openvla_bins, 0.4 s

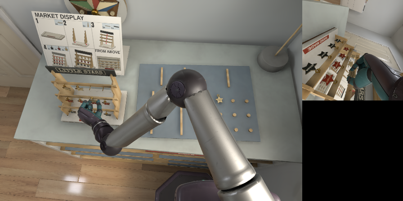R -242 7 885, 3 -73 68, -100 -3 1, 9, tips 15 28 124, 16 60 126, 7 44 66, -10 41 60, -21 41 54. Base. Camera 988, -4 -38 -92

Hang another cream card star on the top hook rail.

125 114 138 130 129 130 0 128 128 128 128 127 128 128 128 128 128 128 128 128 128 128 128 128 128
